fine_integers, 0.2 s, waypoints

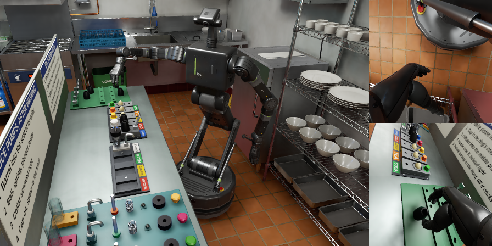R 262 -544 986, 0 1 -100, 99 16 0, 51, tips 14 14 124, 23 80 126, 7 80 126, -10 40 66, -21 39 60. L -223 320 429, -73 0 -68, -68 0 73, 96, tips 15 12 123, 21 -106 124, 4 -106 125, -13 -107 122, -28 -104 102. Base. Camera 1556 710 1705, -75 -43 -50, -51 86 2
26249,-54419,98593,-20297,-23884,-85,5082,1445,1402,12428,2330,7982,12565,677,7987,12554,-979,3998,6619,-2134,3865,5962,-22308,32032,42870,17368,-17394,-7570,9600,1505,1200,12308,2109,-10567,12423,399,-10621,12529,-1253,-10690,12154,-2813,-10438,10221,0,0,0

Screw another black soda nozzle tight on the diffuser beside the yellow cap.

26148,-54496,98295,-20139,-24001,8,5115,1456,1371,12430,2328,8001,12567,675,7995,12551,-984,4012,6544,-2076,3879,5893,-22298,32056,42840,17360,-17398,-7552,9600,1505,1200,12308,2109,-10564,12424,399,-10618,12530,-1253,-10690,12154,-2813,-10437,10222,2,-3,0
